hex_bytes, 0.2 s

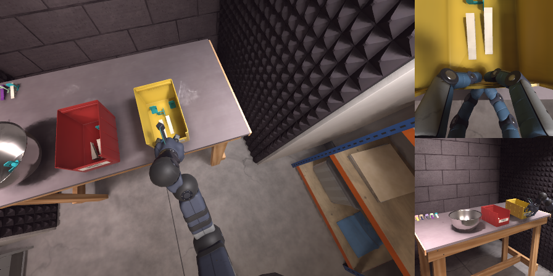R -144 574 194, -16 82 55, 84 41 -35, 10, tips 0 -15 144, 13 -1 145, -1 11 144, -12 2 144. Base. Camera 617, 0 93 36, 100 0 0

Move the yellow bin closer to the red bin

7E38188407F47DD7F6FFC8007BC81E8A97B286879286483F78287184D800800800
